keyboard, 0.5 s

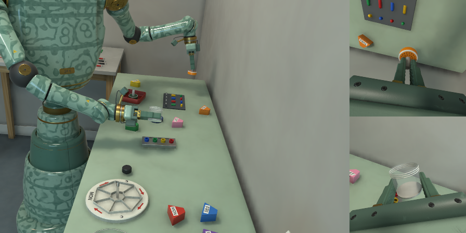R -6 567 1151, 100 2 3, 3 -57 -82, 51. L 149 531 1700, 21 97 -15, 4 15 99, 11. Base. Camera 688, 5 44 90, 99 -11 0

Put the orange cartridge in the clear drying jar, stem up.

R> x10 L> a37 r13 s112 k6 q6 j2 x11
